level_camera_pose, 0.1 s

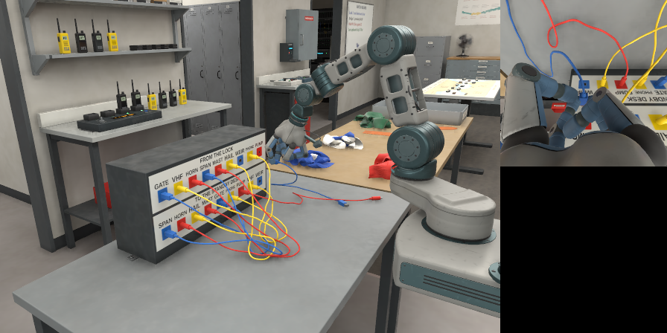R 90 408 1288, -35 91 24, -93 -29 -23, 26, tips 0 -25 127, -23 0 98, 0 20 157, -20 0 157. Base. Camera 571, -1 31 95, 100 2 0
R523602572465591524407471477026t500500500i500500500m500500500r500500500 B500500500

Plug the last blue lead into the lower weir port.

R523604572465591524407471477011m500479488r521500488
